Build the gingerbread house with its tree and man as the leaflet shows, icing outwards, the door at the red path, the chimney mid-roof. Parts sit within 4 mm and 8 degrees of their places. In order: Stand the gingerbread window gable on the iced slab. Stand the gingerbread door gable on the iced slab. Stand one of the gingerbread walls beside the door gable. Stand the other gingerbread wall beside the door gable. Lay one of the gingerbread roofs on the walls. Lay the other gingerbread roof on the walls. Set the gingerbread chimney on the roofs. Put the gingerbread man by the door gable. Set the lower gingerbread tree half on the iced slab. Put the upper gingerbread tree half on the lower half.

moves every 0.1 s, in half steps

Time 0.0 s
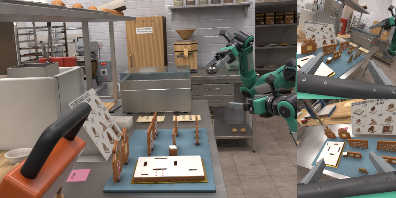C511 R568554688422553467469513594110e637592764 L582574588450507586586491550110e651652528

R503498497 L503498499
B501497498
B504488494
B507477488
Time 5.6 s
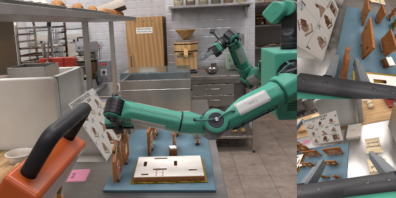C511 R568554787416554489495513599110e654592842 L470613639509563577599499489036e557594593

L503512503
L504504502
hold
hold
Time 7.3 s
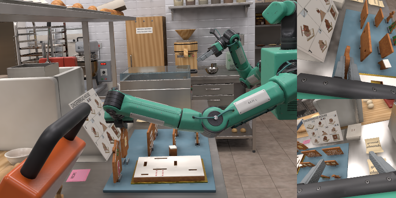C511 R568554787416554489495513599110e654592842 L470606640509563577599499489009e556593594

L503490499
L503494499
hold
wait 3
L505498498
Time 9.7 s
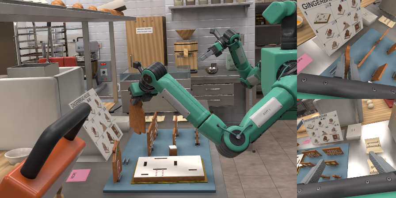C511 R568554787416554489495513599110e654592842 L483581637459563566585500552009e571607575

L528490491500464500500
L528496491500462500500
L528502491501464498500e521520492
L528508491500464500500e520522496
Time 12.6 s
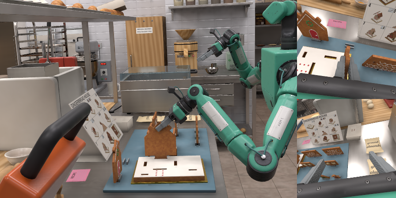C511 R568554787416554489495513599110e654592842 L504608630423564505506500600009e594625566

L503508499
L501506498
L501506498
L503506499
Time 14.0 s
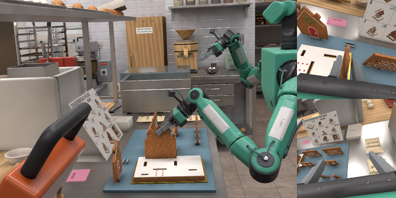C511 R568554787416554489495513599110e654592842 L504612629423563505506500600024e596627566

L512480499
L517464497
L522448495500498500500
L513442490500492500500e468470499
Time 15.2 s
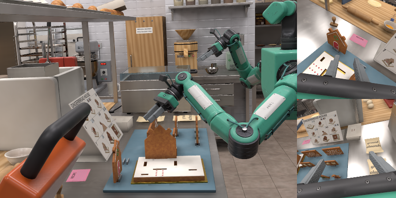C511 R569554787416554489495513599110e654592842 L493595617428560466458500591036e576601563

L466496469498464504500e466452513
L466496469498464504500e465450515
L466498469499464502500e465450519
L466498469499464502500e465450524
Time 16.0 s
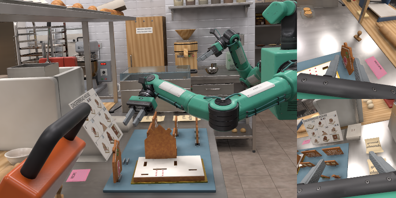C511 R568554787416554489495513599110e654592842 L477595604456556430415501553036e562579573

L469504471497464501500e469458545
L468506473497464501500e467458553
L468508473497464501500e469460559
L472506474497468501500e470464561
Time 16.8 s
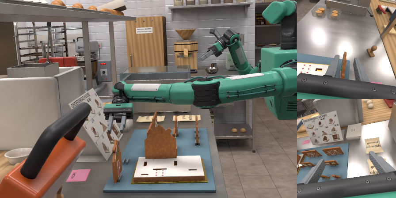C511 R568554787416554489495513599110e654592842 L465600595492553416401501511036e551565594

L502508496
L503502499502500501500
hold
hold
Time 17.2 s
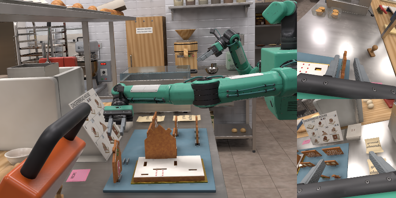C511 R569554787416554489495513599110e654592842 L465601594492553416401501510036e551565594

hold
L503510493e498498504
L504524486e499494502
L504534482e499498502
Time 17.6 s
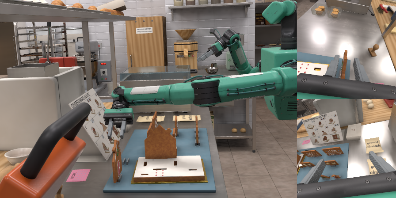C511 R568554787416554489495513599110e654592842 L465604593492553416401501510036e551564594

L503538479e496502505
L502536481e498502505
L501528487e496498509
L501520492502500501500
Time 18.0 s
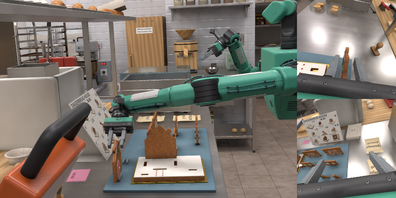C511 R568554787416554489495513599110e654592842 L465612590492553416401501510036e551564594

L503514493
L502506495
hold
hold
L503498499500500500464
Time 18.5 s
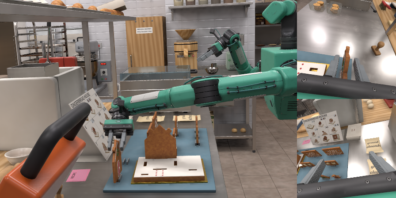C511 R568554787416554489495513599110e654592842 L465614589492554416401500510036e551564593

hold
hold
hold
hold
L503496499
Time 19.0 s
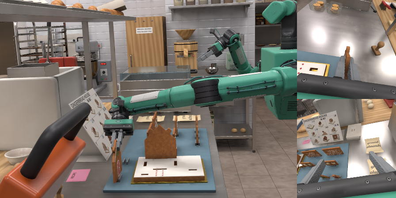C511 R568554787416554489495513599110e654592842 L465614589492554416401501510009e551564594

L503490499
L503482497
L503474497
L503468499
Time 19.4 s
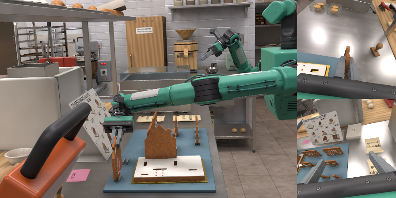C511 R568554787416554489495513599110e654592842 L465610589492554416401501510009e551563593

L503468499
L503474497
L503480497
hold
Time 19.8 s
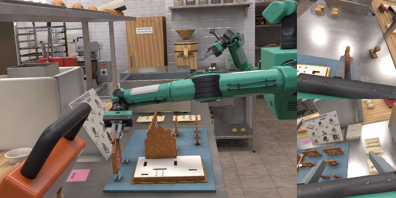C511 R568554787416554489495513599110e654592842 L465605589492554416401501510009e551560592

hold
hold
L507494499500506500500
L512492499500512500500
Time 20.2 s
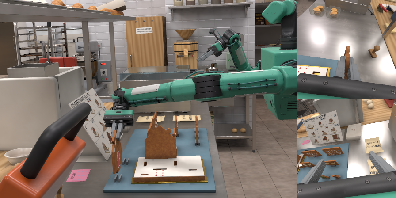C511 R568554787416554489495513599110e654592842 L465604589489554416401501513009e552559591

L518488499500520500500
L522486501500526500500
L526484501500530500500
L528484501500532500500
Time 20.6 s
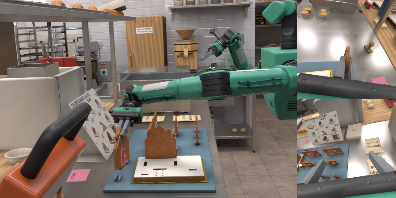C511 R569554787416554489495513599110e654592842 L470602590472553420406500534009e557556578

L529486504500534500500
L528488506500534500500
L531490505500534500500
L530492507500534500500
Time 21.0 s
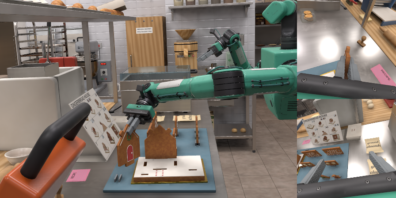C511 R568554787416554489495513599110e654592842 L476599591451553431418500558009e566553565

L530492507502534501500
L530494507500534500500
L530496507500536500500
L532498508500536500500e547494453
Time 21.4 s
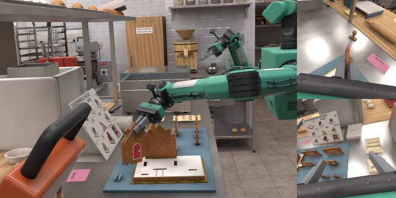C511 R568554787416554489495513599110e654592842 L482599593434554447437500578009e575553553

L533498508500534500500
L533498508500534500500
L533500508501534498500
L533500508500534500500
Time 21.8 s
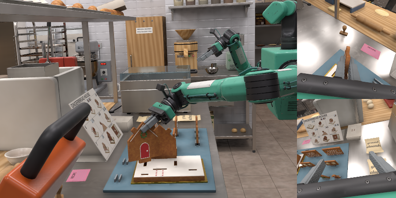C511 R568554786416554489495513599110e654592842 L489599595423554466460500591009e587553543

L533500510500536500500
L535500511500536500500
L535498509500534500500
L535498509500534500500
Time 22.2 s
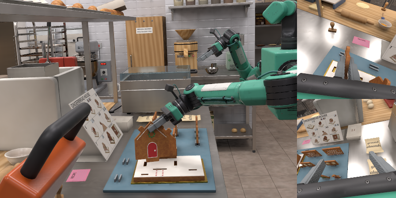C511 R568554786416554489495513599110e654592842 L497599598417554488485500599009e600555534

L532500508502532501500
L528502506502528501500
L522512505500520500500
L514522504500512500500
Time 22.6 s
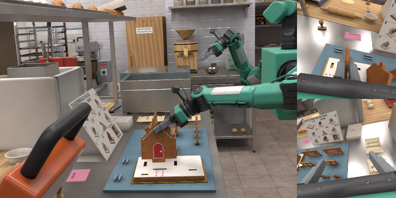C511 R569554786416554489495513599110e654592842 L502601599416554503504500600009e610558530

L508524501500506500500
L504518500
L502508501
hold
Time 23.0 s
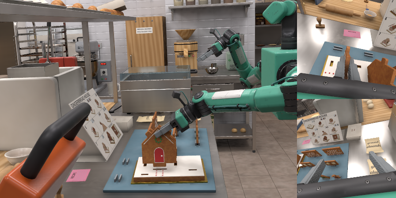C511 R568554786416554489495513599110e654592842 L502605599416554505506500600009e611559529

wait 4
L502496501
hold
hold
hold
L503500499
L503504499e497494501
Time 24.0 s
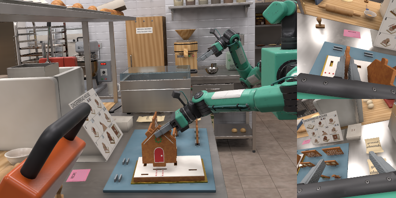C511 R568554786416554489495513599110e654592842 L502605599416554505506500600009e611559529

L503508499
L503508499
L503508499
L503508499
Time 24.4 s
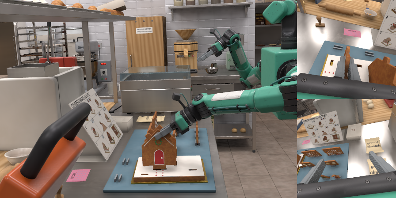C511 R568554786416554489495513599110e654592842 L502607599416554505506500600009e610558529

L503508499
L503508499
L503508499
L503508499
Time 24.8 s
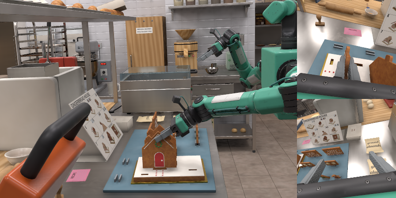C511 R568554786416554489495513599110e654592842 L502610599416554505506500600009e610559529

L502506501
L502506501
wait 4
L503500499
hold
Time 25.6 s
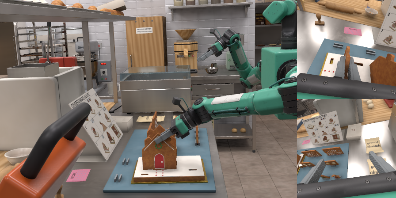C511 R569554786416554489495513599110e654592842 L502611599416554505506500600009e610559530

hold
L503502499500500500515
hold
hold
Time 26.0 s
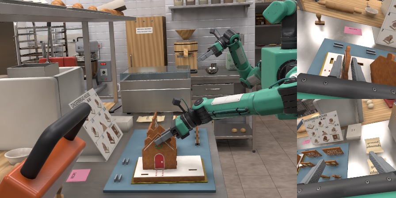C511 R568554786416554489495513599110e654592842 L502612599416554505506500600024e610560530

hold
L504490500
L511478500
L519466502
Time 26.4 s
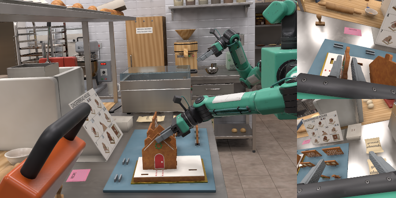C511 R568554786416554489495513599110e654592842 L503609599416554505505500600024e611559529

L526454505500502500500
L529454524499508497500
L523466556499518493500
L518478582499526488512e466478513
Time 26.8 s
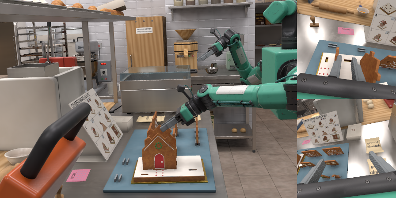C511 R569554786416554489495513599110e654592842 L509600608419557513515500599027e612558529

L516482597497532488500e451472522
L516482601495534487500e445470526
L519486600495534487500e440472532
L519488600495534487500e438470536
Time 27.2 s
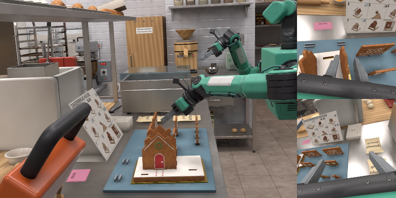C511 R568554786416554489495513599110e654592842 L512597630431566530540500592036e601552534

L519490600495532487500e436466539
L520492599494532489500e436468546
L520494599494534489500e435468552
L520496599492534488500e435466557
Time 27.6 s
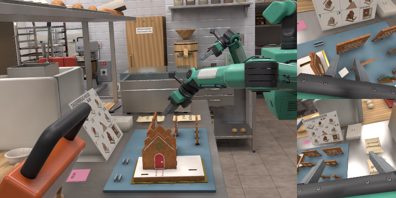C511 R568554787416554489495513599110e654592842 L516596653447573542562500579036e587544544

L520498597491534490500e435472563
L520500597491534491500e437474568
L519500594491532491500
L519502594491532491500
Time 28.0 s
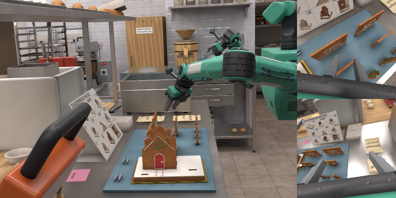C511 R568554787416554489495513599110e654592842 L520596674464580548580500561036e573538559

L521506595491534491500
L522512593488534492500e444492587
L520514592487532494500e447496590
L518518591489532495500e451502594
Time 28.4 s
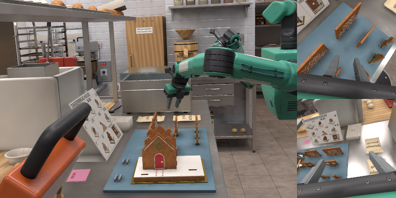C511 R568554787416554489495513599110e654592842 L524600696481586547592500538036e560536579

L519524590489532495500e455514596
L519528590488532497500e460518600
L519534590488534497500
L518538587487534499500
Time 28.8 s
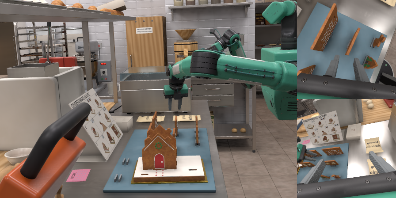C511 R568554787416554489495513599110e654592842 L528607717496591541599499513036e551540601

L518542587487532501500
L517540580489528500500
L513532565491524500500
L509528543493518501500
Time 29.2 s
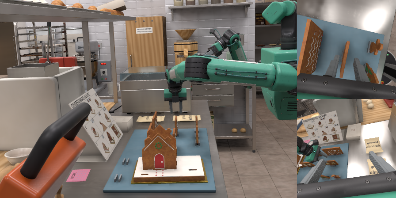C511 R568554787416554489495513599110e654592842 L531615733504594533600499492036e548546623

L506526520
L502520505499502502500
hold
hold
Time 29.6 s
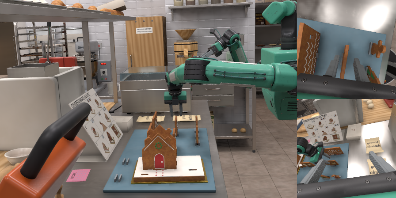C511 R568554787416554489495513599110e654591842 L531619735504595532599499490036e548549628

hold
hold
hold
L502498496
L502498495
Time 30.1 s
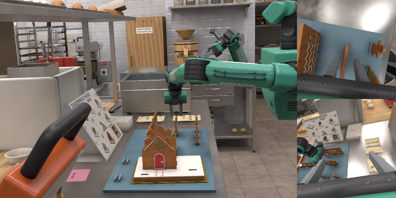C511 R569554787416554489495513599110e654592842 L531619735504595532599499490036e548549628

hold
hold
hold
L499512502
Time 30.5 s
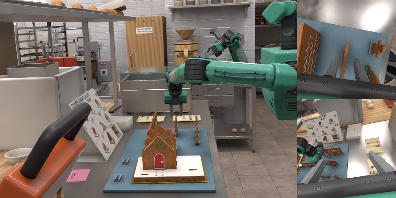C511 R569554787416554489495513599110e654592842 L531619735504595532599500490036e548549627

L498524504
L500530504
L500528504
L501520503
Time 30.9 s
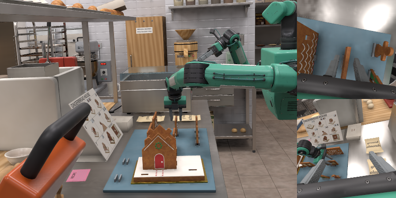C511 R568554787416554489495513599110e654592842 L530626737504595532599499490036e547553629

L502512501
L503506499
hold
hold
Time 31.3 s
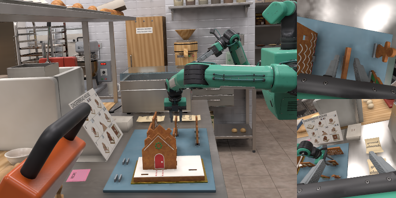C511 R569554787416554489495513599110e654592842 L530628737504595532599499490036e547554630

L502496496500500500464
hold
hold
L503498499
